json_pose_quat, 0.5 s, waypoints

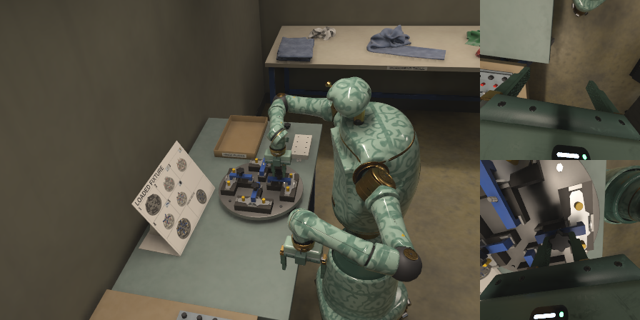R 367 -145 947, 0 0 -100, -97 26 0, 34. L 341 451 1045, 0 0 -100, -94 34 0, 110. Base. Camera 453 1275 2126, 4 -79 -61, -100 1 -9
{"right": {"position": [0.367, -0.145, 0.947], "rotation": [0.001, 0.610, -0.793, 0.001], "gripper": 0.034}, "left": {"position": [0.341, 0.451, 1.045], "rotation": [0.002, -0.573, 0.820, 0.000], "gripper": 0.110}, "base": [0.000, 0.000, 0.000]}

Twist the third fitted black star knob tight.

{"right": {"position": [0.368, -0.145, 0.947], "rotation": [0.001, 0.609, -0.793, 0.000], "gripper": 0.047}}
